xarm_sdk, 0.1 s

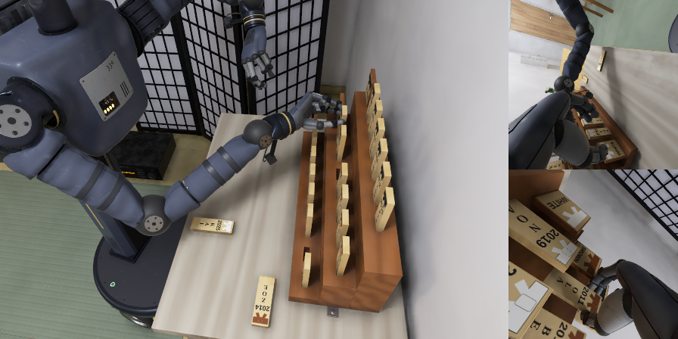R 638 216 991, 97 23 -1, -23 97 -1, 30, tips 15 24 124, 23 69 125, 6 69 125, -10 43 56, -22 41 51. L 407 303 997, 54 -6 -84, 10 99 0, 44, tips 15 -17 124, 24 -76 125, 7 -76 125, -9 -40 66, -21 -39 59. Base. Camera 708 -489 1585, -27 60 -76, 93 36 -5
right.set_servo_cartesian([638.3, 215.9, 991.1, -120.4, 89.2, -107.1])
right.set_gripper_position(266)
right.move_thumb(14.6, 23.7, 124.1)
right.move_index(23.4, 68.8, 125.3)
right.move_middle(6.0, 68.7, 125.3)
right.move_ring(-10.1, 42.7, 55.9)
right.move_little(-21.7, 41.5, 51.2)
left.set_servo_cartesian([407.4, 303.4, 997.3, -179.9, 32.6, 174.3])
left.set_gripper_position(389)
left.move_thumb(15.2, -17.1, 124.3)
left.move_index(24.2, -75.8, 125.1)
left.move_middle(6.6, -76.3, 125.2)
left.move_ring(-9.5, -40.4, 65.6)
left.move_little(-21.0, -39.1, 59.2)
base.move(0.0, 0.0, 0.0)

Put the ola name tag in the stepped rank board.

right.set_servo_cartesian([638.6, 215.4, 985.0, -119.7, 89.2, -106.4])
right.set_gripper_position(134)
right.move_thumb(16.8, 53.6, 114.1)
right.move_index(21.8, 54.2, 121.4)
right.move_middle(5.5, 53.8, 119.9)
right.move_ring(-10.2, 42.9, 55.6)
right.move_little(-21.1, 41.0, 51.6)
left.move_thumb(15.2, -16.8, 124.3)
left.move_index(24.2, -76.2, 125.1)
left.move_middle(6.6, -76.2, 125.2)
left.move_ring(-9.5, -40.2, 65.0)
left.move_little(-21.1, -39.5, 58.8)
base.move(0.1, 0.0, 0.0)
